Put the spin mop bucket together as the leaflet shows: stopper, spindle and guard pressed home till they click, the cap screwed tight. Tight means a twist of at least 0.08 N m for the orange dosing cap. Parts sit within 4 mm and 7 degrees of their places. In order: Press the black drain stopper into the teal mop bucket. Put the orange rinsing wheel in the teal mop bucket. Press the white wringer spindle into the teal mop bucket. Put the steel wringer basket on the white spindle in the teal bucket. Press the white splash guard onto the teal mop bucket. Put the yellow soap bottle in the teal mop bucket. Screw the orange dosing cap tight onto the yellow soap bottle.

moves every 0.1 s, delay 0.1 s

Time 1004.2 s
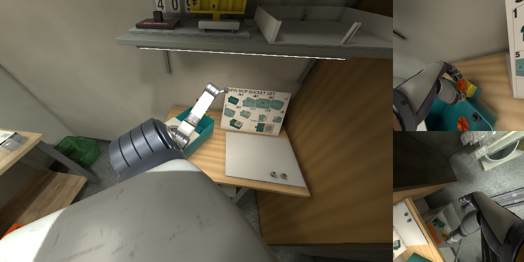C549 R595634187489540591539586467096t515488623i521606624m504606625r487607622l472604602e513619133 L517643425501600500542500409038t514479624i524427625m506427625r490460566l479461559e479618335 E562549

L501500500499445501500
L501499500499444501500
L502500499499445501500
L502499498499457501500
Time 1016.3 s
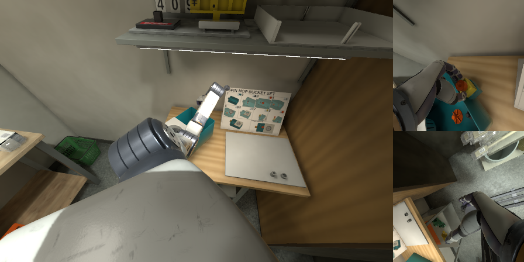C549 R595634187489540591539586467096t515488623i521606624m504606625r487607622l472604602e513619133 L516644425501600500563499422037t515479625i524427626m506427625r490460566l479461560e492617335 E562549

L502500499499444501500
L502499499499457502500
L501498499499476501500
hold
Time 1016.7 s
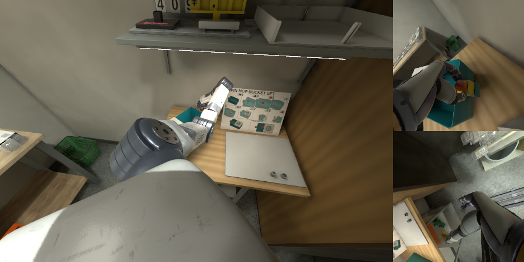C549 R595634187489540591539586467096t515488623i521606624m504606625r487607622l472604602e513619133 L517644425501600500598499481037t515479625i524427626m506427625r490460566l479461560e508603343 E562549

hold
hold
Lt500495500i500506500m500505500
hold
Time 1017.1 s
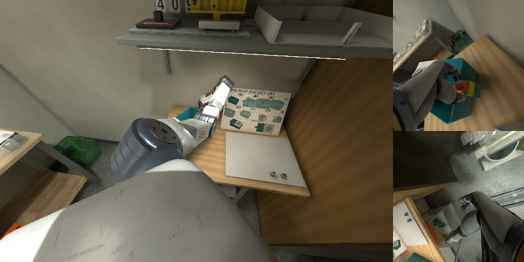C549 R596634187489540591539586467096t515488623i521606624m504606625r487607622l472604602e513619133 L517643425501600500599499488037t515479625i524427626m506427625r490460566l479461560e510600345 E562549

Lt500495500i500506500m500505500
Lt500495500i499506500m500505500
L500500500i499506500m500505500
Lt499500500i500501500m500505500
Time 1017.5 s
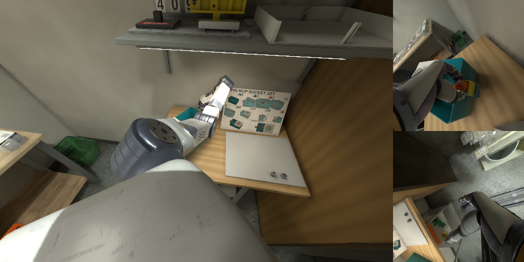C549 R595634187489540591539586467096t515488623i521606624m504606625r487607622l472604602e513619133 L517643425501600500599499488026t515474625i524434626m506433625r490460566l479461560e510600345 E562549

Lt500492498i499504499m500502499r500500499l500500499
Lt501484495i499507497m500504497r500500497l500500497
L500501500500502500500t502480494i499509497m499506497l501500497
L500500500500512500500t501486496i499508498m500506498r500500497
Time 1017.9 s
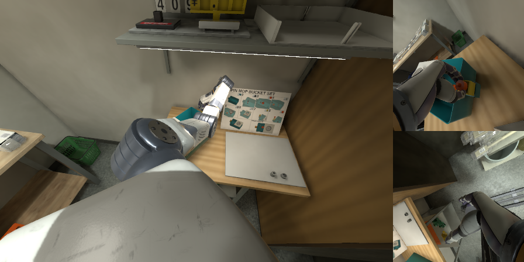C549 R595634187489540591539586467096t515488623i521606624m504606625r487607622l472604602e513619133 L517643425500600500599499488023t515473624i524435626m506434625r490460565l478461558e510600345 E562549

L500500500500525500500i499508498r500500497l501499498
L500500500500541500500m500506498l501499498
L500501500500553500500t501486496i499509497r500500497l500500498e457539477
L500500499500559500500t501485496i498509497m499507497r500500497l500500498
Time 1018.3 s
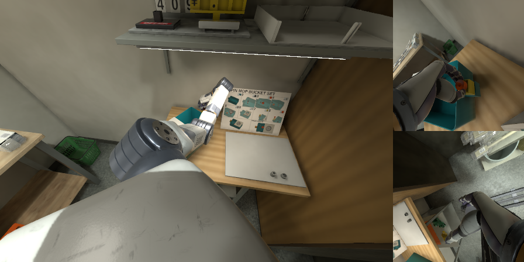C549 R595634187489540591539586467096t515488623i521606624m504606625r487607622l472604602e513619133 L517644425500600500591500459022t516472624i524435626m507434625r490460561l479460555e504608340 E562549

L499500499500559500500t501483495i498510497m500508497l500500498
L499500500500560499500t501481494r500499497l500499498
L499500500500557499500l500499498
L500500500500545499500e458500499
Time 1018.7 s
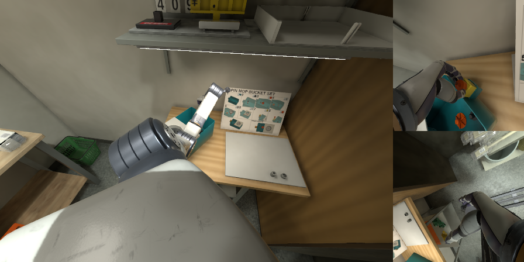C549 R595634187489540591539586467096t515488623i521606624m504606625r487607622l472604602e513619133 L517644425499600499535500406022t516472624i524436625m506435624r490460558l479460553e485620333 E562549

L500500500500530499500r499499499l500499499
L500500501500522499500
L500500501500520499500
L499500500500519500500r500498499
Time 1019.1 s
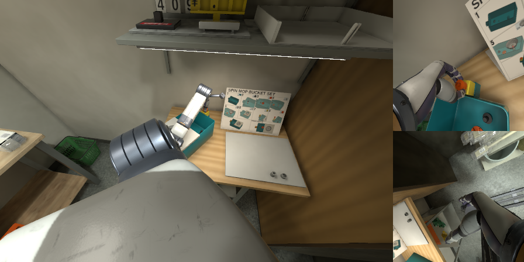C549 R595634187489540591539586467096t515488623i521606624m504606625r487607622l472604602e513619133 L517644425499600500486500401022t516472624i524436625m506435624r490458556l478459551e472619333 E562549

L499500500499521500500
L499500500499534500500
L499500501499547499500
L499500501500548499500
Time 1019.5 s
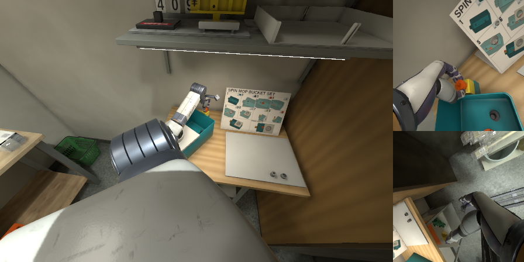C549 R595634187489540591539586467096t515488623i521606624m504606625r487607622l472604602e513619133 L517644425499600500455499411022t516472624i524436625m506435624r490457556l478458551e465616335 E562549

L499500500500540499500
L500500500500524499500
hold
hold
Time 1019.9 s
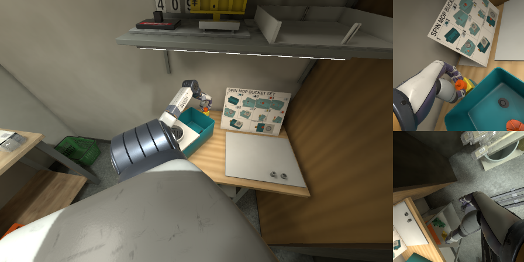C549 R595634187489540591539586467096t515488623i521606624m504606625r487607622l472604602e513619133 L517644425500600501416500446022t516472624i524435625m506435624r490457556l478458551e460609342 E562549

hold
L500500500499506501500
L500500500500511501500
L500500500500514500500
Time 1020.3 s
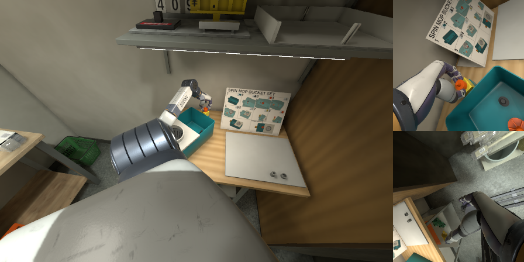C549 R595634187489540591539586467096t515488623i521606624m504606625r487607622l472604602e513619133 L517644425500600500413500451022t517472624i524435625m506435624r490457556l478458551e460609342 E562549

L500500499500514500500t498482494i499511497
L500499500500514500500
L500499500500514500500
L500499500500515500500
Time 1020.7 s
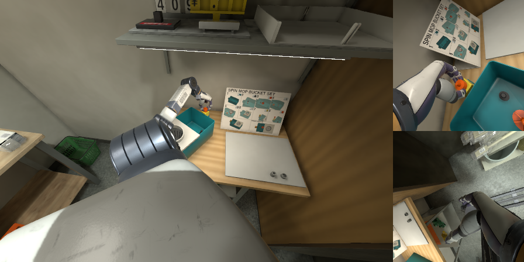C549 R595634187489540591539586467096t515488623i521606624m504606625r487607622l472604602e513619133 L517644425500600501405500468021t517472624i524436625m506435624r490457556l478458551e461605345 E562549

L500499499500515500500
L500499499500515500500
L500499500499514500500
L500499500499514500500
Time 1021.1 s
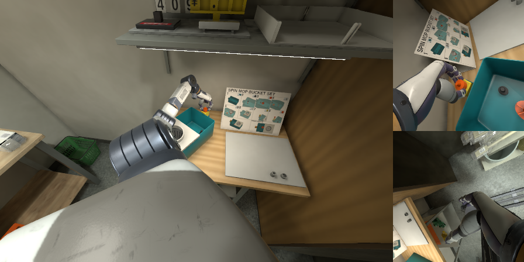C549 R595634187489540591539586467096t515488623i521606624m504606625r487607622l472604602e513619133 L517644425500600501401500487021t517471624i524436625m506435624r490457556l478458551e464602349 E562549

L501499500500514500500
L501499499500515500500t496482495i498510497
L500499499500515501500
L500499499500515501500t493482494m500506498
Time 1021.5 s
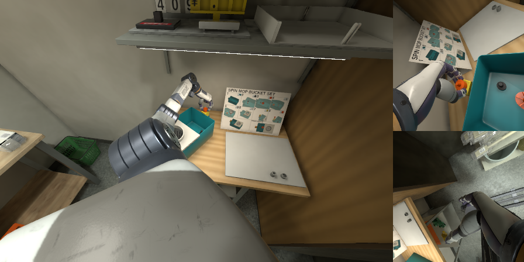C549 R595634187489540591539586467096t515488623i521606624m504606625r487607622l472604602e513619133 L517644425500600500400500506021t519471624i524436625m506436624r490457556l478458551e468598353 E562549

L500499500500514500500
L500500500500495500500
Lt490482494i499511497
hold
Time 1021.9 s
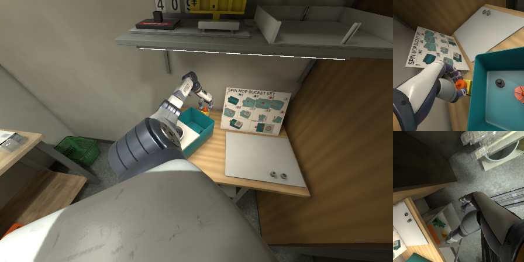C549 R595634187489540591539586467096t515488623i521606624m504606625r487607622l472604602e513619133 L517644425499600500401499510020t520471624i524435626m506436624r490457556l478458551e471594355 E562549

hold
Lt491483494
L500499500t495491498i499506499m500503499
Lt500499500i500499500m500500501
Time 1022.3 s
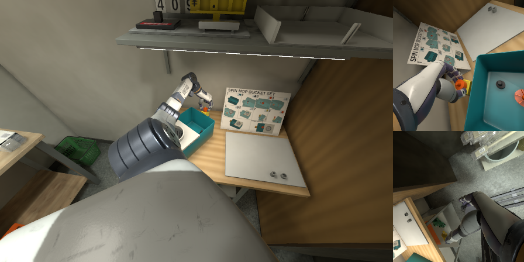C549 R595634187489540591539586467096t515488623i521606624m504606625r487607622l472604602e513619133 L517644425500600500400500508021t519471624i524435626m506436625r490457556l478458551e469596354 E562549

L500498500t500502500i500498500m500498500
Lt500504500i500496500m500496500
L500492500t498510499i500489499m500489499r500501502l500501501
L500482499t496524499i500478499m500476499r500504503l501502503
L499472497501500499500t497520500m500480500r500501505l501502505
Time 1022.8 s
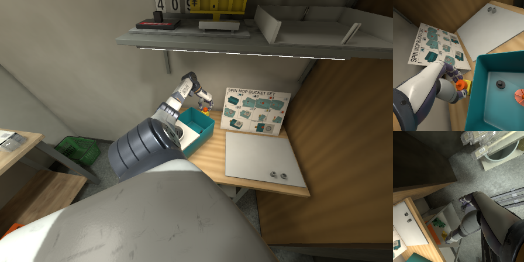C549 R595634187489540591539586467096t515488623i521606624m504606625r487607622l472604602e513619133 L517643425500600500400500509031t519476624i524430626m506431625r490457556l478459551e469596354 E562549

L498466494504500498500t497513500r500501503l500501503
L497467489509500497500r500499505l500500502
L496470484514500496500l500500502
L495475480517500496500
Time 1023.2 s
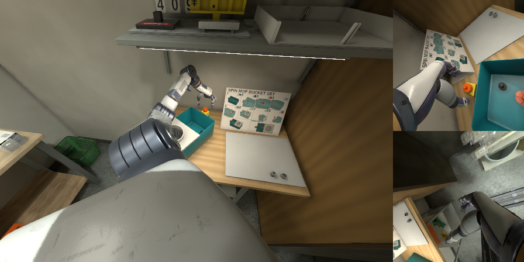C549 R595634187489540591539586467096t515488623i521606624m504606625r487607622l472604602e513619133 L516631423502600506400501509070t515496624i524411625m506411625r490459561l478461555e462597352 E562549

L495477480518500495500m501500500r500500502
L495479481517500496500l500500502
L496482484514500496500
L497485487512500497500r500501501
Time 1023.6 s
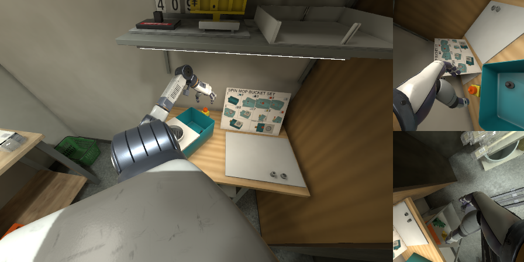C549 R595634187489540591539586467096t515488623i521606624m504606625r487607622l472604602e513619133 L515621416508595529401505509070t515496624i524411625m506411625r490459565l478461558e451605342 E562549

L498489490509501497500l501500501
L498493493506500498500
hold
hold
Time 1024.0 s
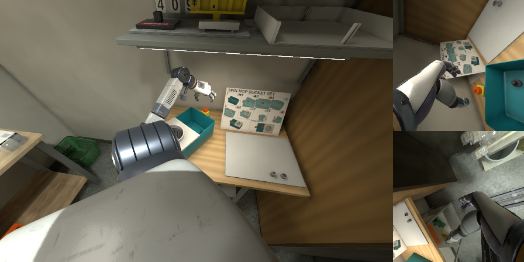C549 R595634187489540591539586467096t515488623i521606624m504606625r487607622l472604602e513619133 L514616413511590542401507511070t515496624i524411625m507411625r490460566l479461559e448609336 E562549

hold
hold
hold
hold
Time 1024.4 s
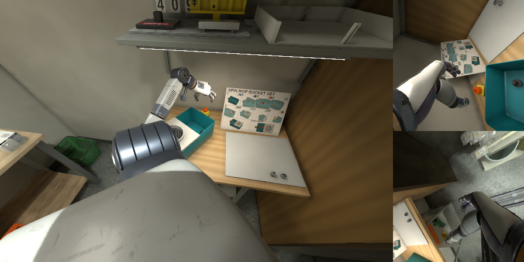C549 R595634187489540591539586467096t515488623i521606624m504606625r487607622l472604602e513619133 L514616412511590542401508510070t515496624i524411625m507411625r490460566l479461559e448610336 E562549

hold
hold
hold
hold
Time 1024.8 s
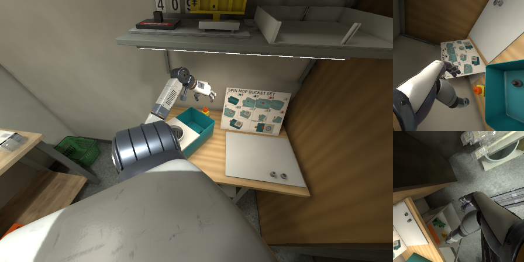C549 R595634187489540591539586467096t515488623i521606624m504606625r487607622l472604602e513619133 L514616412511590542401508510070t515496624i524411625m507411625r490460566l479461559e448610336 E562549

hold
hold
hold
hold
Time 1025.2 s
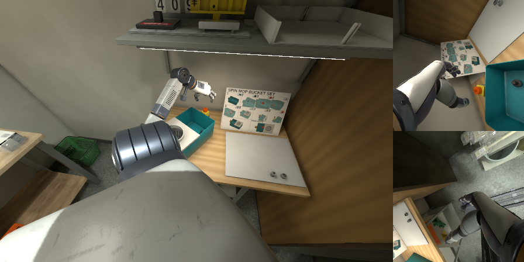C549 R595634187489540591539586467096t515488623i521606624m504606625r487607622l472604602e513619133 L514616412511590542401508510070t515496624i524411625m507411625r490460566l479461559e448610336 E562549

done
